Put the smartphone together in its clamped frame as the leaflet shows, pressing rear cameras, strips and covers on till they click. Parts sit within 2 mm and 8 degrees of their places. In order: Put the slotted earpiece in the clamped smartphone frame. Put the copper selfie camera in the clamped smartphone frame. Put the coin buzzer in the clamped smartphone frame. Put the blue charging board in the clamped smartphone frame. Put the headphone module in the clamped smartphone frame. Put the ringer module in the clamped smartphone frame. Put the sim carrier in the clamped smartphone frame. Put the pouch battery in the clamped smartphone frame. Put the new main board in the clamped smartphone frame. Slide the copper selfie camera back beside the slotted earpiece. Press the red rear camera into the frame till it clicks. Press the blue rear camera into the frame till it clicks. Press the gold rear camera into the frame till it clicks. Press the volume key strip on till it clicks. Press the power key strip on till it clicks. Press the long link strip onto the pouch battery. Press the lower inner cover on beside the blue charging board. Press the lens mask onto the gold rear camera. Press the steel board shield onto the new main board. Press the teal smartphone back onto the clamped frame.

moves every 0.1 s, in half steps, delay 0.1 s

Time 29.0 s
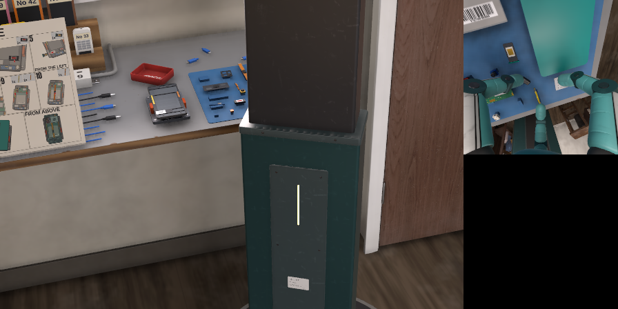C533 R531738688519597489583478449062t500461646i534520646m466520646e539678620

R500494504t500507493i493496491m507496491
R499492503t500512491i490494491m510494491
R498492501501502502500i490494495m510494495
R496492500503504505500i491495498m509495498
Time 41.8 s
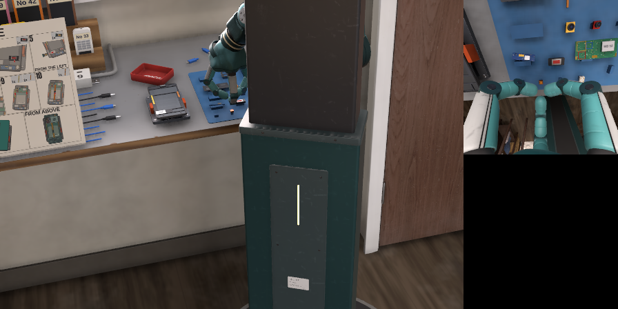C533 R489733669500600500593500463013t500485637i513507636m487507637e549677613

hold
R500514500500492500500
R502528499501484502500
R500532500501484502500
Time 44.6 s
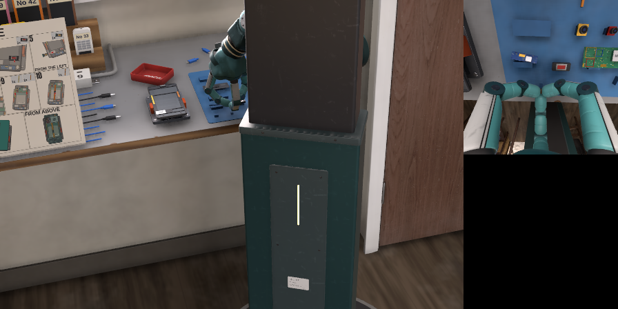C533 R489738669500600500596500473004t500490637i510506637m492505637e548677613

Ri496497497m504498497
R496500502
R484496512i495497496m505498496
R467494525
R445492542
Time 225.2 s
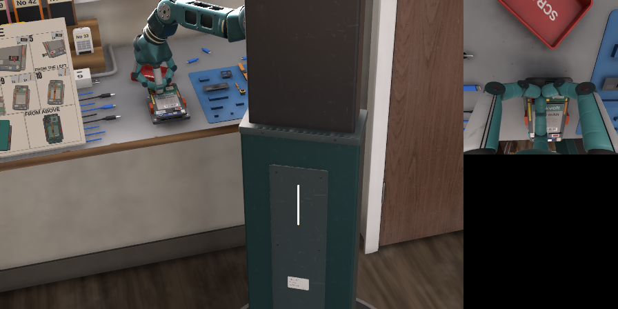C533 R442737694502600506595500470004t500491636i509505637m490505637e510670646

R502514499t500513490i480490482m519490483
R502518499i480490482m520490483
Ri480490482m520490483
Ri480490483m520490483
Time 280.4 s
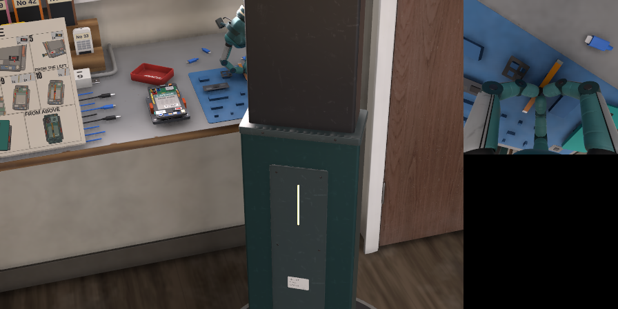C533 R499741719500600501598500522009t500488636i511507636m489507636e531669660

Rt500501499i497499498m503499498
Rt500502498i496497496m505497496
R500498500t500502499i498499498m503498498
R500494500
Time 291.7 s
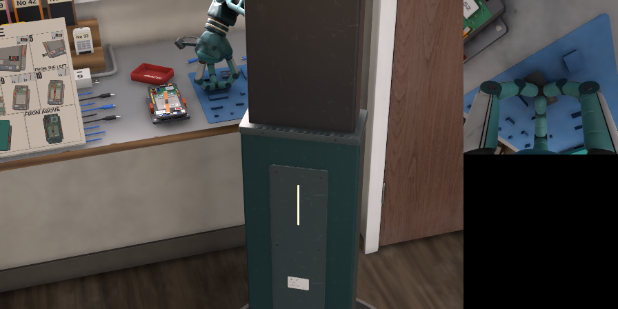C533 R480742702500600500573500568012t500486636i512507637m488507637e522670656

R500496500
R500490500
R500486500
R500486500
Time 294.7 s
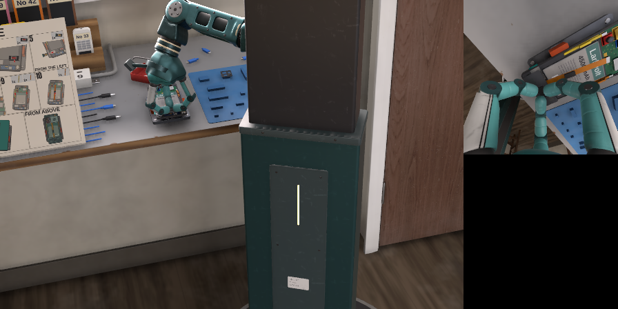C533 R452736664503600501573497568011t500486636i512507637m488507637e518674638

hold
Rt500503498i494497496m506497496
Rt500501500i498499499m502499499
Rt500499500i501500500m499500500
Rt500498500i501501500m499501500
Ri502501500m498501500
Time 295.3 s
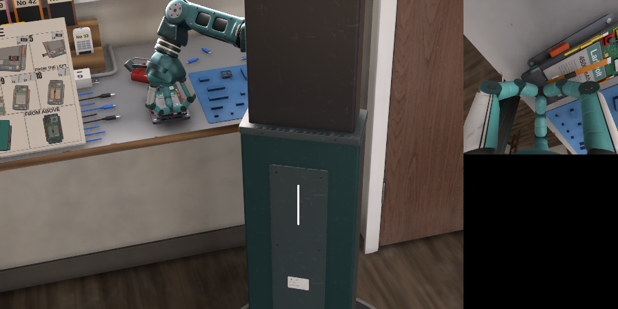C533 R452736664503600501573497568012t500486636i512507637m488507637e518674638

hold
hold
R500498500
R500496500
R500494500
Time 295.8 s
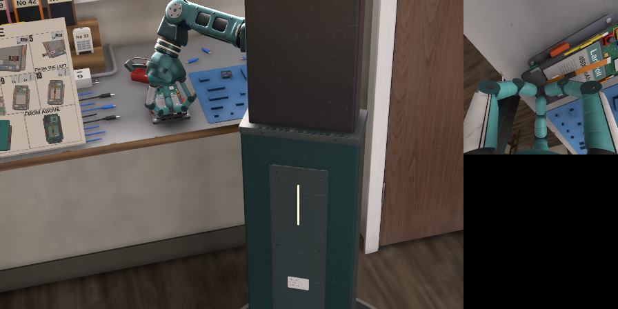C533 R452736664503600501573497568016t500484636i514508637m486508637e518674638

R501494502t500503500i497498500m503498500
R501496502499500503500t500505500i495497500m505497500
Rt500505500
R499500503497500504500t500505500i495497499m505497499
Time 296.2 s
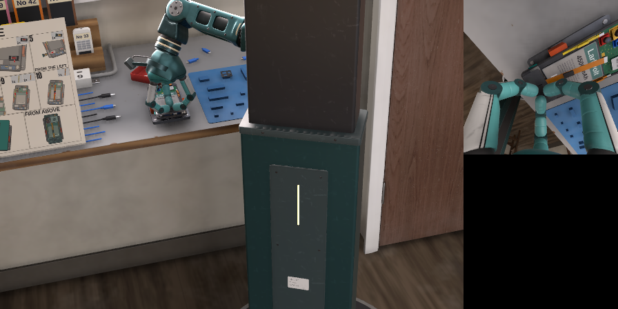C533 R452735664502600501573498568009t500487636i511506637m489506637e518674638

R499502503498500505500t500504500i495497499m505497499
Rt500504500m505497500
R500504500t500505500i496498500
R500506500t500502499i497499498m502499498
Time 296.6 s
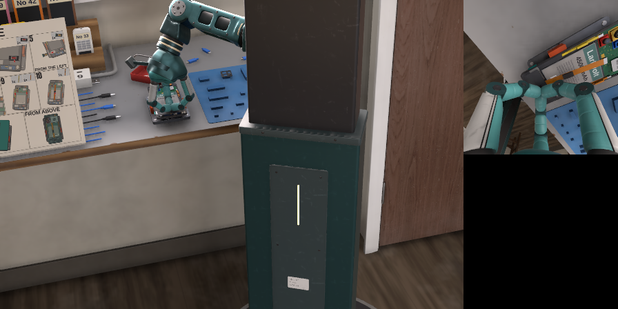C533 R452735664499600500573500568000t500492637i507504637m493504638e519674638

R500506500t500503498i496497497m504498497
Rt500504497i494497496m506497496
Rt500506496i492496495m508495494
R500504500t500507496i492495494m509495494
hold
R500504500t500508494i490494492m511494492
R500508500t500514489i482490484m518490483
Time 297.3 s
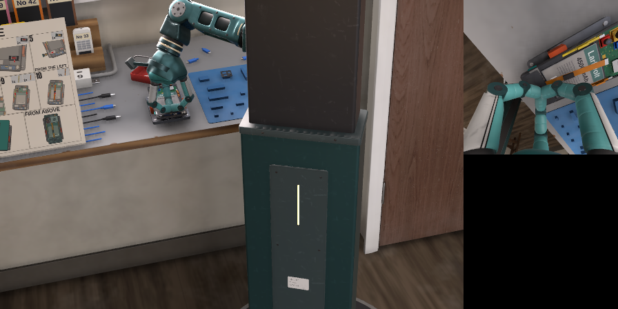C533 R452736664499600500573501568000t500493637i506504636m494504637e519674638

R500514500t500520482i476486473m525486472
R500518500i475486473
R500520500
R500520500
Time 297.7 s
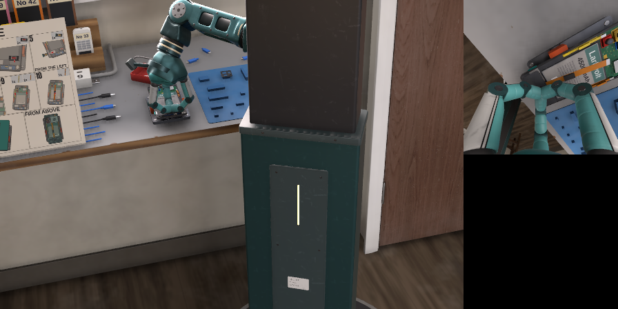C533 R452737664499600500573501568000t500494635i506503636m494503636e519674638

R500518500
R500510500
R500504500
R500498500
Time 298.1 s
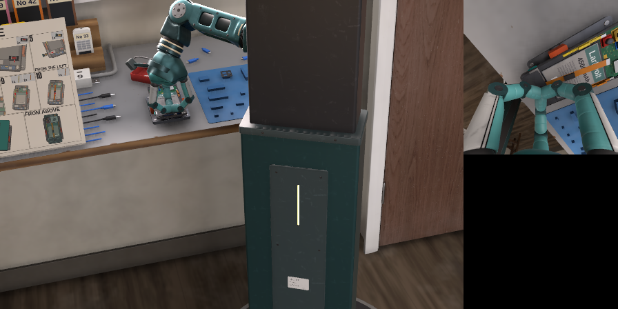C533 R452736664499600500573501568000t500494636i506503636m494503636e519674638

R500492500
hold
R502498499
R502504499
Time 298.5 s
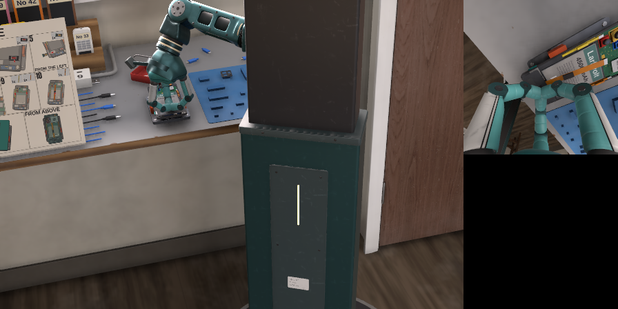C533 R452735664500600500573500568000t500494636i506503636m494503636e519674638

R500506500
hold
hold
Rt500516486i478488478m522487478
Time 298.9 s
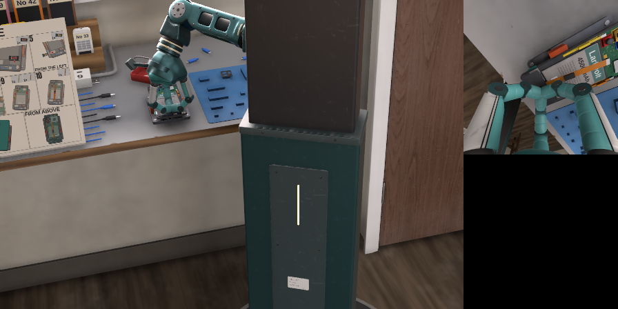C533 R452736664500600500573500568000t500494636i506503636m494503636e519674638

Rt500512490i483490484m517490484
Rt500508493i488493489m512493489
R500496500t500504496i493496494m507496494
R502490504t500501497i496498496m504497496
R510484515500508500500t500499498i499500497m501499497
R522484532500520500500t500494500i505503500m495503500
R538490557499534498500t500491501i509505501m491505501
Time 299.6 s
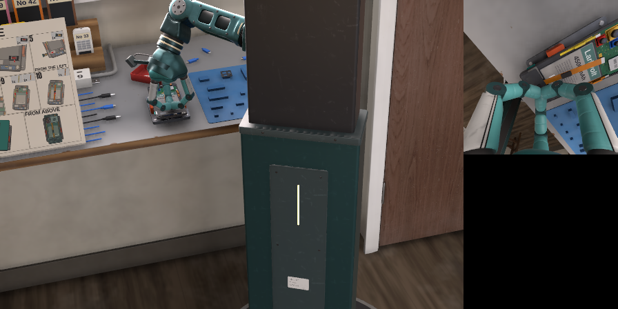C533 R453734666499600500576500565000t500491635i507504635m493504635e520675638

R554496581499548498500t500492501
R563496594500556500500m495503501
R567498599500560500500t500499500i501501501
R567498603502560499500
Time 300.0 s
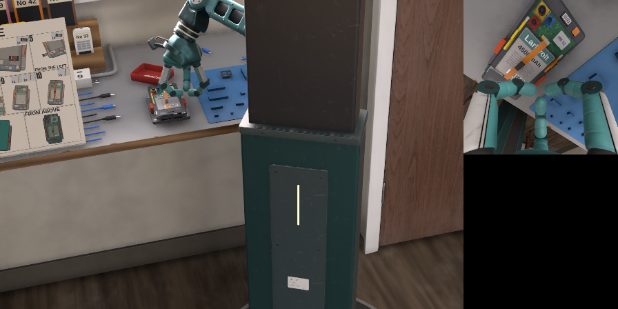C533 R463733681500600499592501540017t500483636i515508636m486508636e524675640

R567498603502560499500t500501500m501500500
R566498601502560499500
R565498598502560499500t500501500i499499500
R558498588501552497500
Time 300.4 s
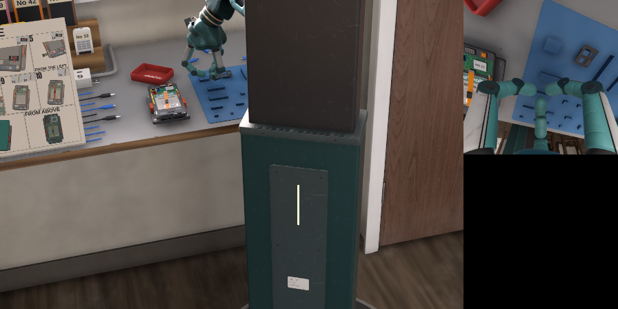C533 R479732704499600499600501492016t500484636i514508637m486508637e528674646

R548498572501542497500t500501500m501499500
R532506549502528499500
R519512526502518499500
R509510509
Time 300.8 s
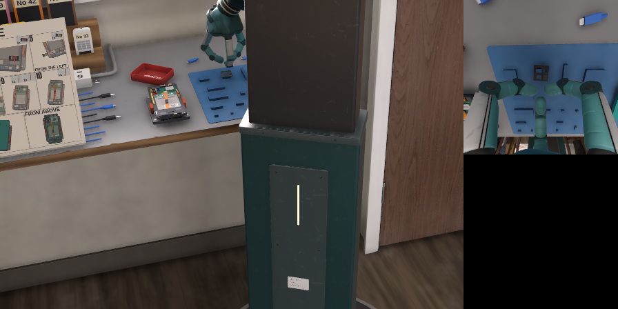C533 R488733718499600499594500465014t500485636i513508637m487508637e529673650

hold
hold
R498500501
hold
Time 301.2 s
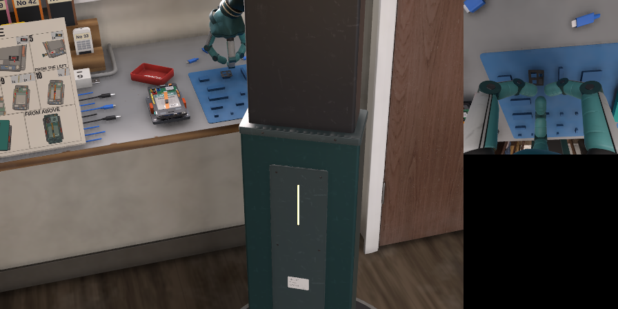C533 R489734718500600500593500463014t500485636i513508637m487508636e529673650

R500502500
R500514500
R500526500500502500500
R498530501
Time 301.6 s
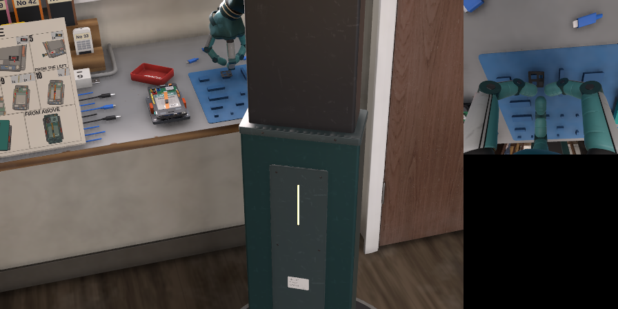C533 R489736718500600500593500463014t500485636i513508637m487508636e529673650

R498528501
R500522500
R500514500
R500508500
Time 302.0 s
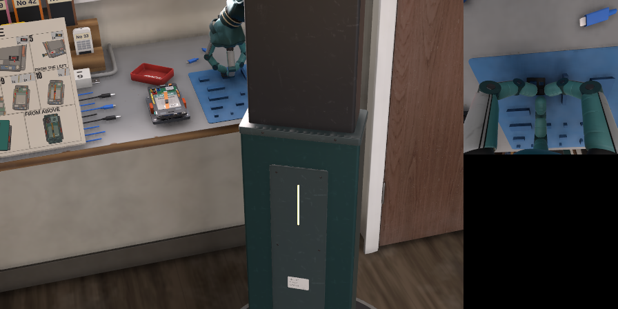C533 R489741719500600500593500462014t500485636i513508637m487508636e528673651

R500504500
hold
hold
Rt500502500i497498500m502499500
Rt500504500i495497500m504497500
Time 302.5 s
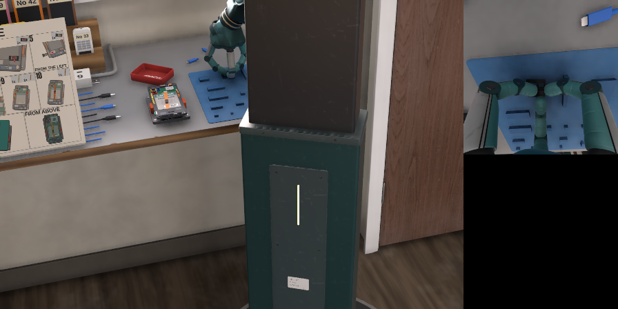C533 R489742719500600500593500462014t500485636i513508637m487508636e528673651

Rt500504500
Rt500504500i495497500m504497500
Rt500504500i499500500m502499500
Rt500504500m500500499
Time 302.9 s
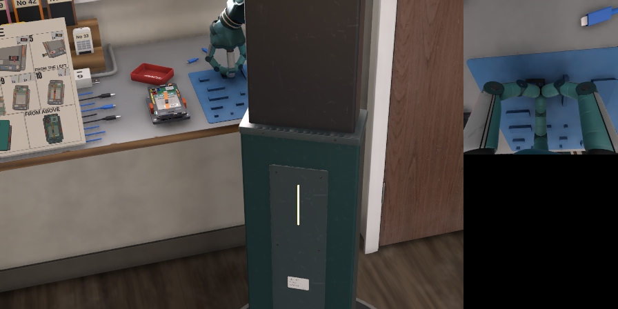C533 R489742719500600500593500462005t500490636i509505638m490506637e528673651

Rt500502500m500500499
Rt500501498i496497497m504498497
Rt500502497i493496495m506496496
R500498500i493496496
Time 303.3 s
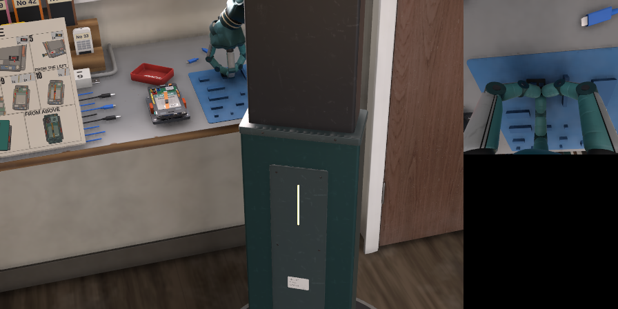C533 R489742719500600500593500462005t500491636i510505637m490506637e528673651

R500494500i494497496m506497497
R500490500
R500488500i494497496
R500486500
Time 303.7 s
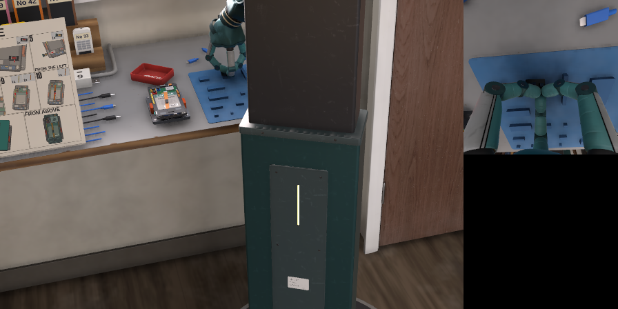C533 R489740719500600500593500462005t500491636i509505637m490506637e529673651

R500488500
hold
R500498500
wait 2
R487496491t500504497i492496494m508496494
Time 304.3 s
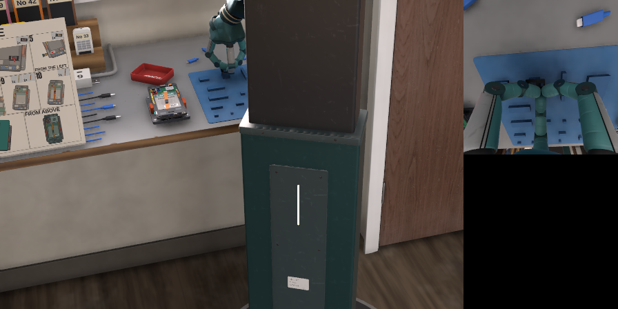C533 R489738719500600500593500462005t500491636i509505637m490506637e529673651

R469492482i491496494m509495494
R450490469500498500500
R434490460t500505497
R421492451500496500500
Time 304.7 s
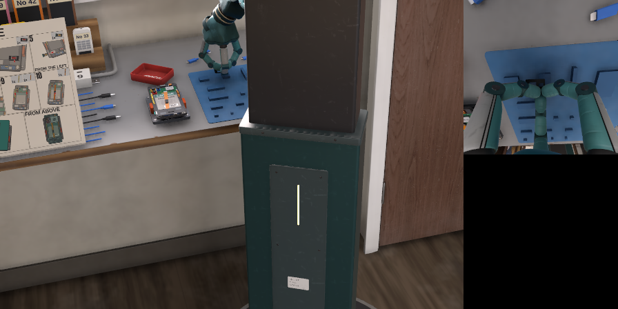C533 R481737714500600500593500463005t500491636i509505637m490506637e526673648

R412490447
R411488445500496500500
R411488445
R415490448501496502500
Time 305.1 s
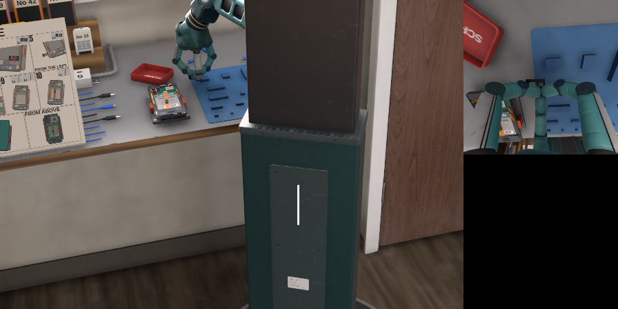C533 R465735704501600500594499465005t500491636i509505637m490506638e522673646

R420492449
R433492457498498501500
R444492467498498501500
R463500478
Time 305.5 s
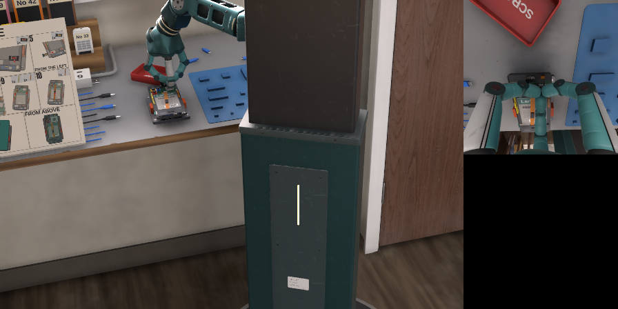C533 R447733693501600500594499467005t500491636i509505637m490506638e513671645

R479508488
R493508495
hold
hold
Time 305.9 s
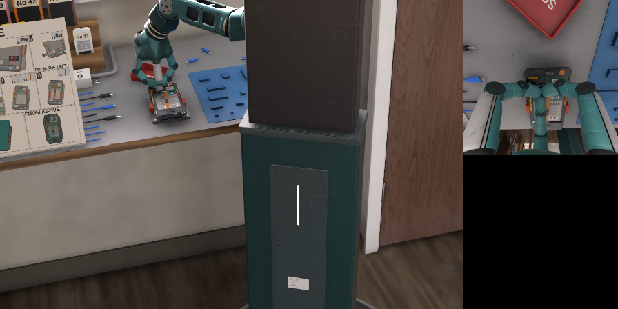C533 R443734691500600500595500467005t500491636i509505637m490506638e511671645

R502504499
R502508499500498500500
R500510500
R500506500
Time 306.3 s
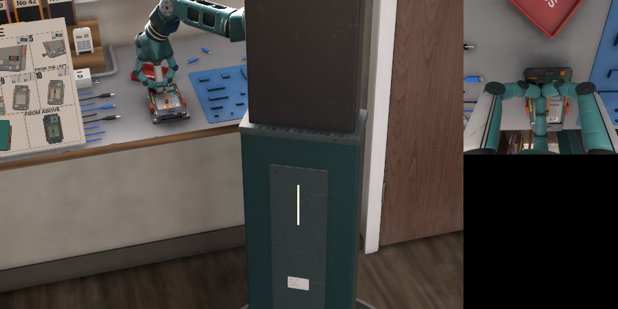C533 R443735691500600500595500468005t500491636i509505637m490506638e512671645

R500504500
hold
hold
Rt500504497i493497496m507497495
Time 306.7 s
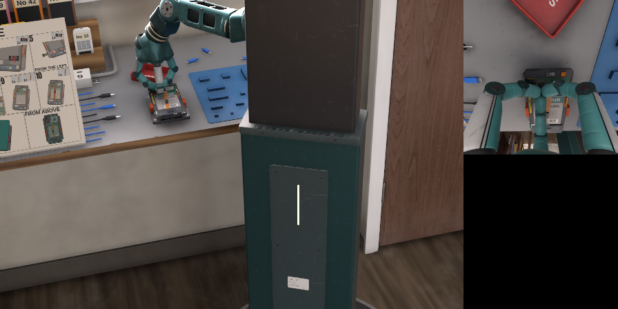C533 R443736691500600500595500468005t500491636i509505638m490506638e512671645

Rt500501499i498499498m502499498
Rt500499500i501500500m499500500
Rt500498500i501501500m499501500
Rt500497500i502501500m498501500
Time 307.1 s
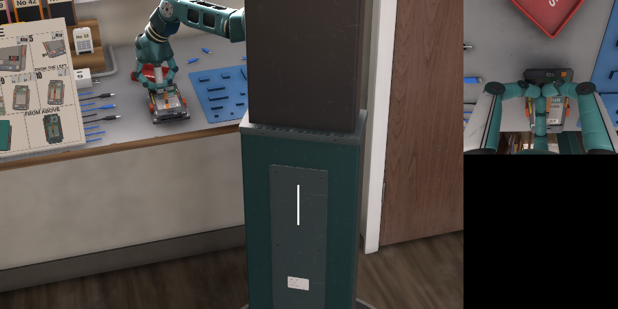C533 R443736691500600500595500468006t500490636i510506637m489506637e512671645

Rt500496500i504502500m497502500
Ri503502499m498501499
hold
Rt500499500
